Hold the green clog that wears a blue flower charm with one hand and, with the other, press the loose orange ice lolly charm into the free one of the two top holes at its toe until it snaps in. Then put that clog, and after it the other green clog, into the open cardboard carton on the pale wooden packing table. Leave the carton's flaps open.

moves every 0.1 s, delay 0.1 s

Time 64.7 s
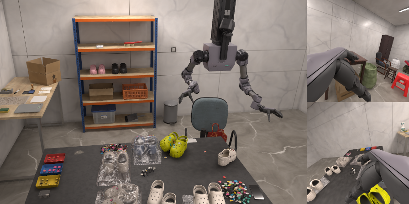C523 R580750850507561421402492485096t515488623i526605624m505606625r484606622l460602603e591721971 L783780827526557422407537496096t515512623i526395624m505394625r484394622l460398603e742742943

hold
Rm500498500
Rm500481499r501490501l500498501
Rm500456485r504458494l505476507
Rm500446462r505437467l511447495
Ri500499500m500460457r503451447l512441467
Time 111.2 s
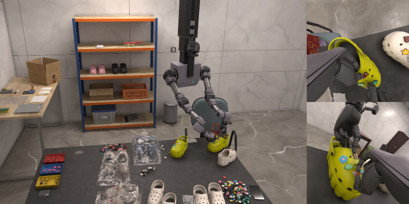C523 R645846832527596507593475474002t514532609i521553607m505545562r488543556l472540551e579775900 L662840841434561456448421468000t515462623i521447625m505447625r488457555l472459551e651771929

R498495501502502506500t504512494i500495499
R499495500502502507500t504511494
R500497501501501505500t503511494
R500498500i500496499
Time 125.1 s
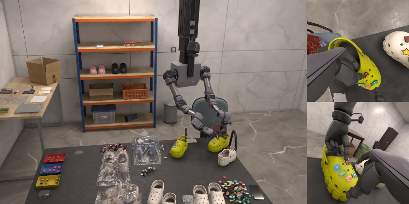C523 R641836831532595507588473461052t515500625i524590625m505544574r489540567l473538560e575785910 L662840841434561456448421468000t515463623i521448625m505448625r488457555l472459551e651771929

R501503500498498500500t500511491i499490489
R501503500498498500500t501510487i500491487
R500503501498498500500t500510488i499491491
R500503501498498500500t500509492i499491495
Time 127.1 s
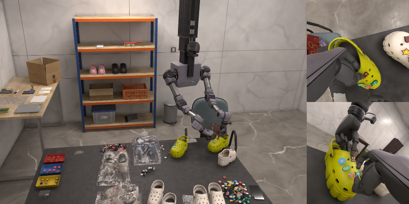C523 R643842832532595498592469478012t516528608i523565610m505544574r489540566l473538560e575784908 L662840841434561456448421468000t515463623i521448624m505448625r488457555l472459551e651771929

R501503500
R501504501499499500500
R502505501
R501506501
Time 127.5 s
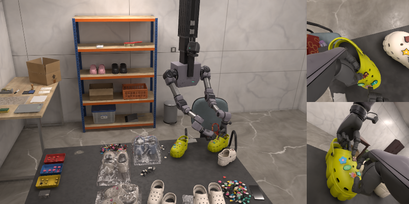C523 R643844832532595497593468480012t516528608i523565610m505544574r489540566l473538560e575783906 L663840841434561456448421468000t515463623i521448624m505448625r488457555l472459551e651771929

R501506500
R501506501
R502505501
R502505501
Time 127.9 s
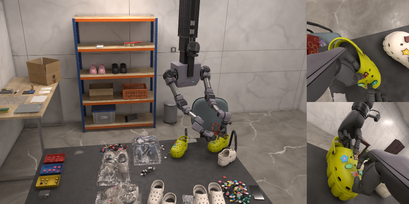C523 R644846832532595497593468480012t516528608i523565610m505544574r489540566l473538560e576781905 L663840841434561456448421468000t515463623i521448624m505448625r488457555l472459551e651771929

R502505500
R501504500
hold
hold
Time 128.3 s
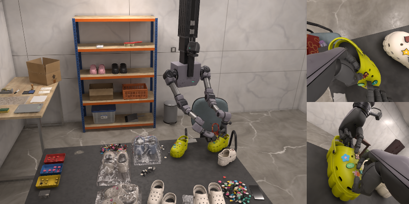C523 R645848832532595497593468480012t516528608i523565610m505544574r489540566l473538560e577780904 L663840841434561456448421468000t515463623i521448624m505448625r488457555l472459551e651771929

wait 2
R500501501t500502500i500498500
Rt500505500i500495500
hold
Ri500495500
Rt500502500i500495500
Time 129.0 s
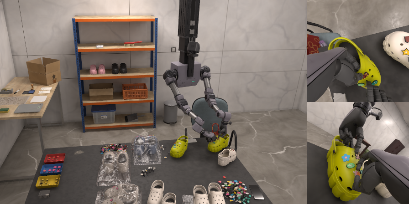C523 R645848832532595497593468480005t516532608i522560610m505544574r489540566l473538560e577780904 L663840841434561456448421468000t515463623i521448624m505448625r488457555l472459551e651771929

Ri500495500
R499501500t500499499i500499499
Rt500502498i500497497m500500497r500500498l500500498
Rr500500497
Rt500503499i499495498m500500497r500500497l500500497
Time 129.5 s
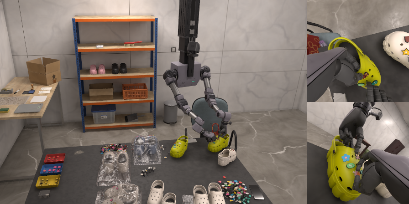C523 R645848832532595497593468480004t516532607i522558609m505544573r489540565l473538558e577780904 L662840841434561456448421468000t515463623i521448624m505448625r488457555l472459551e651771929

Rm500500497r500500497
Rm500500497r500500497l500500498
Rm500500497r500500497l500500498
R499500500m500500497r500500497l500500498
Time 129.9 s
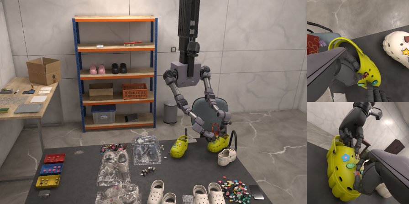C523 R645848832532595497593468480003t515533607i522558609m505544569r489540561l473538556e577780904 L662840841434561456448421468000t515463623i521448624m505448625r488457555l472459551e651771929

Rm500500497r500501498l500501498
Rm500500497r500501498l500501498
R498499500
hold
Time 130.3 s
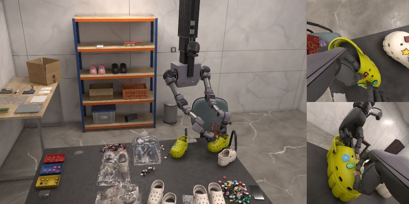C523 R645848832532595497593468480003t515533607i522558610m505544565r488541558l473539553e576780904 L662840841434561456448421468000t515463623i521448624m505448625r488457555l472459551e651771929

Rm500501499r500501499l500501499
R499499500t501503499
hold
hold
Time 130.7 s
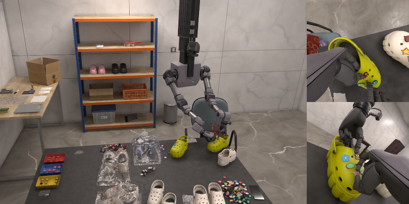C523 R644848832532595497593468480004t515532608i522558610m505545564r488542557l472539552e576781905 L662840841434561456448421468000t515463623i521448624m505448625r488457555l472459551e651771929

R500499500
Lt501478491m500510495
hold
Ri500496498
R500500500t500501500i500499500
R501501500t500499500i500501500
hold
R500500500t500498500i500502500
R498495500i500502500
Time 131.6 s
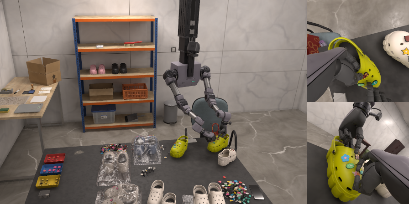C523 R645848832532595497593468480005t515531608i522558610m505545564r488542557l472539552e576780905 L662840841434561456448421468000t515463623i521448624m505448625r488457555l472459551e651771929

R495489499t500497500i500505500m500499503r500499503l500499502
R492480498t500495500i501507500m500500506r500499505l500499504
R489473497498499501500t500497500m500500506r500499506l500498505
R483477497494496505500m500500506r500499505l500499505
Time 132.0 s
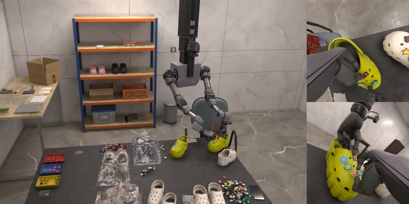C523 R642842832532595497593468480012t515527608i522565610m505544568r489541561l473538555e575784908 L662840841434561456448421468000t515463623i521448624m505448626r488457555l472459551e651771929

R478485497490492510500m500499504r500499504
R473495496486488514500m500499503l500500502
R471501496484486517500
R469503496483486518500m500500501
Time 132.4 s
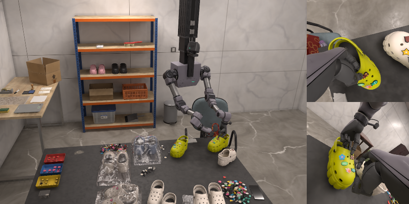C523 R634836830521597487597478494013t515527608i523566610m505543573r489540565l473538559e573786910 L663840841434561456448421468000t515463623i521448624m505448626r488457555l472459551e651771929

R469501496484486518500
R466499496484485520500
R464497496485485521500
R464494496487485521500
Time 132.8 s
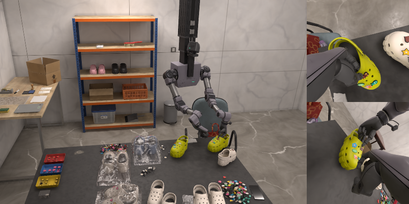C523 R618836827498593464598510519013t515527608i523566610m505543574r489540566l473538559e573789914 L663840841434561456448421468000t515463623i521448624m505448626r488457555l472459551e651771929

R462491496488485522500
R460488496488485523500
R459487498489486523500
R459484500491486524500
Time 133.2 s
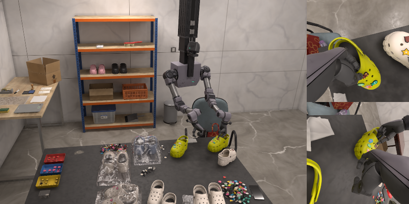C523 R601832825480582446584543534013t515527608i523566610m505543574r489540566l473538559e572791917 L663840841434561456448421468000t515463623i521448624m505448626r488457555l472459551e651771929

R457481503493487525500
R457477505495487525500
R456476507496488526500 Li499518491m500511493
R459475509498490525500
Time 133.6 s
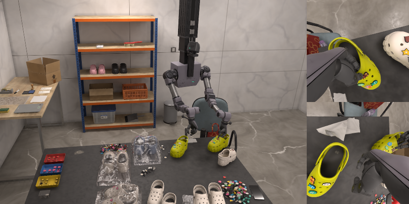C523 R583823826467566433556571542013t515527608i523566610m505543574r489540566l473538559e571793920 L663840841434561456448421468000t515463623i521448624m505448626r488457555l472459551e651771929

R465477510499492521500
R475482509500495515500
R484489506501497510500
R494495503501499505500
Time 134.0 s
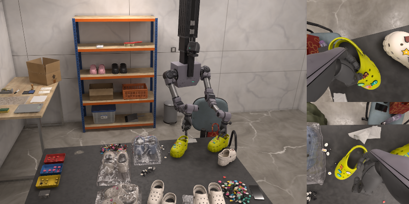C523 R570814830458556428531583546013t515527608i523566610m505543574r489540566l473538559e571794922 L662840841434561456448421468000t515463623i521448624m505448625r488457555l472459551e651771929

R498498501500500502500
R500500500
hold
hold
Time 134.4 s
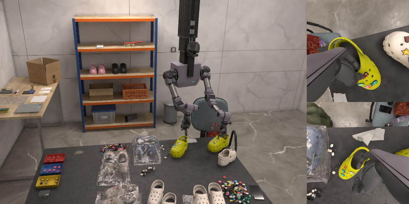C523 R569813830457555428528584547013t515527608i523566610m505543574r489540566l473538559e571794922 L663840841434561456448421468000t515463623i521448624m505448625r488457555l472459551e651771929

Rt500498504i500504505m500500504
Rt499487512i501516514m500502520
Rt500474516i502530515m500522542
Rt500466510i503529508m500555544
Ri502521500m500553527
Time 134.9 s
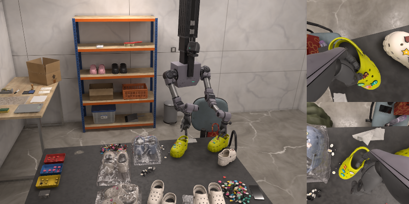C523 R569813830457555428528584547051t515507624i525592626m505554609r489540566l473538559e571794922 L663840841434561456448421468000t515463623i521448624m505448625r488457555l472459551e651771929

Rm500538507
Rt500496499m500517500
hold
hold
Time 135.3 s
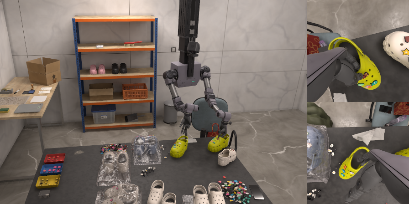C523 R569813830457555428528584547096t515489623i526606624m505605626r489540566l473538559e571794922 L663840841434561456448421468000t515463623i521448624m505448625r488457555l472459551e651771929

R500506499t500501500i500496501m500499499
R500512498t500504501i499492501m500495499
R499518497t500507501i499490501m500492500
R500522496t500510501i499490500m500490500
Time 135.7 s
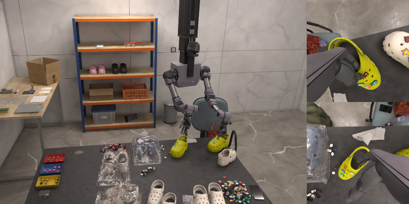C523 R569816829457555428528584547095t515491624i525599626m505603625r489540566l473538559e570795922 L663840841434561456448421468000t515463623i521448624m505448625r488457555l472459551e651771929

R500524496t500511500i499490500m500489500
R500524496t500511500i499490500m500489500
R500523496t500510500i499490500m500489500
R499523496t500510500i499490500m500489500
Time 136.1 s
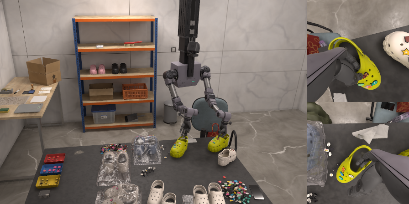C523 R569826827456555428528584547068t515505624i524586626m505589625r489540566l473538559e569795923 L663840841434561456448421468000t515463623i521448624m505448625r488457555l472459551e651771929

R499522494t500511500i499490500m500489500
R498520493t500511500i500495500m500489500
R497517491t500509500i500495500m500495500
R495513491500499500500t500503500i500496500m500496500
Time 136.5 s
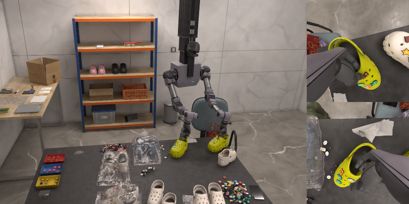C523 R569835825456555428528584547042t515518624i523576626m505575625r489540566l473538559e567795921 L663840841434561456448421468000t515463623i521448624m505448625r488457555l472459551e651771929

R493510490t500499500i500499500m500500501
R493509489t500504499i500497499m500496499
R494507490t500501500i500499500m500499500
R495506492t500502500i500498500m500499500
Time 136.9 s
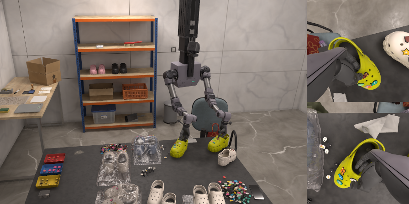C523 R566839820457554428528584547036t515521624i523572625m505572625r489540566l473538559e565794917 L662840841434561456448421468000t515463623i521448624m505448625r488457555l472459551e651771929

R496504496i500501500
hold
Ri500501500
R500500500
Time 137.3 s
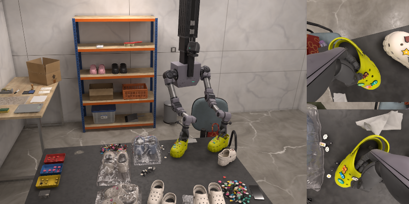C523 R565840819457555428528584547035t515522624i523572625m505572625r489540566l473538559e564794916 L663840841434561456448421468000t515463623i521448624m505448625r488457555l472459551e651771929

Rt500502500i500499500m500498500
Rt500505500i500495500m500495500
Rm500495500
Rt500504500i500495500m500495500
Rt500504500i500495500m500495500
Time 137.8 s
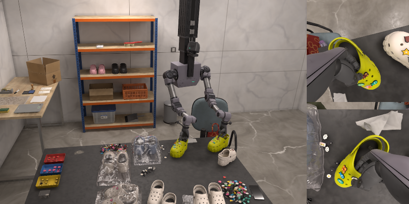C523 R565840819457555428528584547026t515526624i522568625m505567625r489540566l473538559e564794916 L663840841434561456448421468000t515463623i521448624m505448625r488457555l472459551e651771929

Rt500504500i500495500m500495500
Rt500504500i500495500m500495500
Rt500504500i500495500m500495500
Rt500504500i500495500m500495500
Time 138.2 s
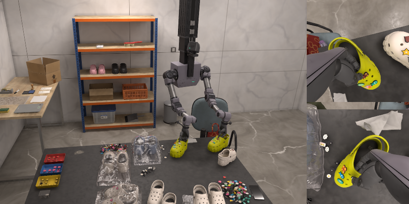C523 R565840819457555428528584547016t515531624i522562625m505561625r489540566l473538559e564794916 L663840841434561456448421468000t515463623i521448624m505448625r488457555l472459551e651771929

Rt500504500i500495500m500495500
Rt500504500i500495500m500495500
Rt500499500i500495500m500499500
Rt500499500i499495500m500500499
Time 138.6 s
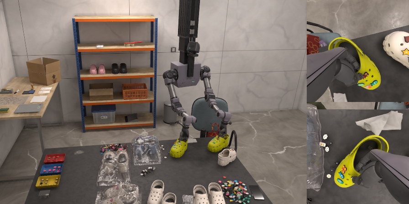C523 R565840819457555428528584547008t515533625i521556626m505557626r489540566l473538559e564794916 L663840841434561456448421468000t515463623i521448624m505448625r488457555l472459551e651771929

Rt500506498i500498499m500496498
Rt501516495i500495497m500491496r500501498l500500498
Rt502525491i499490495m500487494r500500497
Rt503525490i499489495m500487493r500500497l500500497
